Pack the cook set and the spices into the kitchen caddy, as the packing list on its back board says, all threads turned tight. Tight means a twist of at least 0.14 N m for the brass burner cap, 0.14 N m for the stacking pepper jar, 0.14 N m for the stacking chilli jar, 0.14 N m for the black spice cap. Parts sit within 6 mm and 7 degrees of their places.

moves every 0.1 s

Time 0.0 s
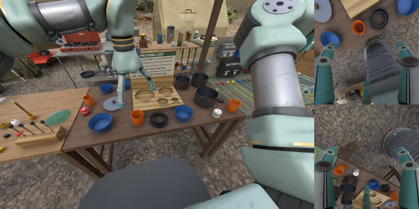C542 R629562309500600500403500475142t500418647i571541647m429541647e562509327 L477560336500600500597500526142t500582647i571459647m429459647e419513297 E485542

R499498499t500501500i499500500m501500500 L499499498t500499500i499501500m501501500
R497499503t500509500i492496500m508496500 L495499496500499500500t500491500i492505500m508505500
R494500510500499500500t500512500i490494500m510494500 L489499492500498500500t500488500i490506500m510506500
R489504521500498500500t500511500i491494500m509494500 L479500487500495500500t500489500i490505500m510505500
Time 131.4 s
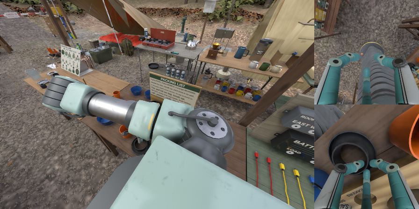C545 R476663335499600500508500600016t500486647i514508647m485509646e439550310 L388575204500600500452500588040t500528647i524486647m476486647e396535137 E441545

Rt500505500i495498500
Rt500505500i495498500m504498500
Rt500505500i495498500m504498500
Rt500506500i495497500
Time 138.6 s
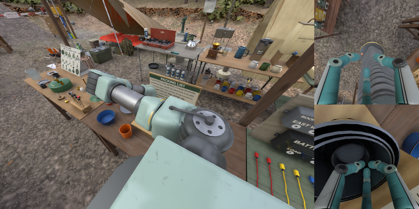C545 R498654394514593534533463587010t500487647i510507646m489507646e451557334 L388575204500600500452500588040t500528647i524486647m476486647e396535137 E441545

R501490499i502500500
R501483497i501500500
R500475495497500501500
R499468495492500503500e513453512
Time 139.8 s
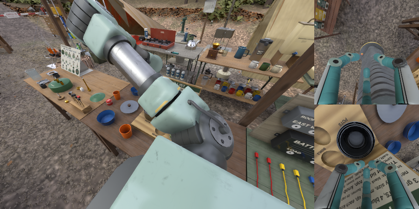C545 R498611391502597525504475597012t500486647i512507646m488507647e463513333 L388575204500600500452500588040t500528647i524486647m476486647e396535137 E441545

R509431493497469500500t500495500i504502500m496502500e534441481
R510433492497468499500e537445479
R513434492497466499500t500493500i506504500m494504500
R515436492497465499500i505503500m495503500
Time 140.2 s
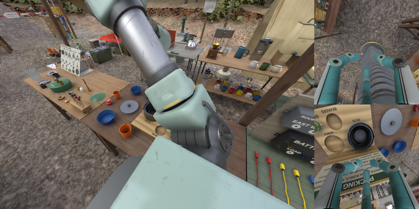C545 R500591388495598521472478593021t500481647i516509646m484509647e476493326 L388574204500600500452500588040t500528647i524486647m476486647e396535137 E441545

R521438494497464498500t500494500i506504500m494504500
R526441497497464498500t500494500i506503500m495503500e549465487
R534447503497463497500t500493500i506504500m494504500e555471496
R541455511497463497500t500494500i506504500m494504500e561479506
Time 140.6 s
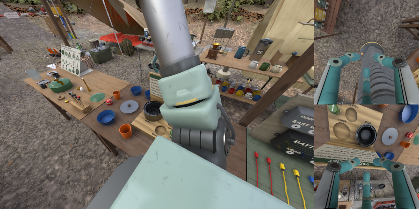C545 R509568387488598514430482569039t500472647i524514646m476514647e493479321 L388575204500600500452500588040t500528647i524486647m476486647e396535137 E441545

R547466519497463497500t500494500i506503500m494504500e556491518
R551477527498463497500t500493500i506504500m494504500e546504529
R552489532498462496500t500494500i506503500m494503500e539514537
R550502534499462496500t500493500i507504500m493504500e535522542
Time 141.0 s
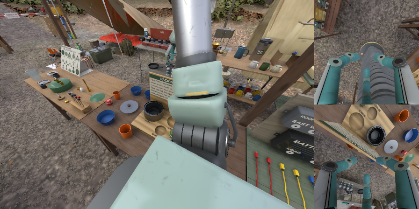C545 R526561396488599505406487533055t500464647i531518646m469518647e511478328 L388575204500600500452500588040t500528647i524486647m476486647e396535137 E441545

R547515533499462496500t500494500i506503500m494503500e535527543
R543528530500462496500t500493500i507504500m493504500e529531542
R536539525500462496500t500494500m494503500e527531538
R528549518501462496500t500493500i507504500m493504500
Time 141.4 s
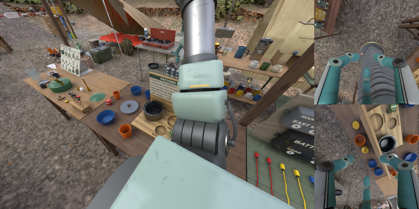C545 R538569405490600500401490494070t500456647i537522646m462522647e522488342 L388574204500600500452500588040t500528647i524486647m476486647e396535137 E441545

R519556512501463497500t500494500m494503500
R512560507501464497500t500493500i507504500m493504500
R507562503502465497500t500494500i506503500
R503564500502466497500t500493500i506504500m494503500e515526520
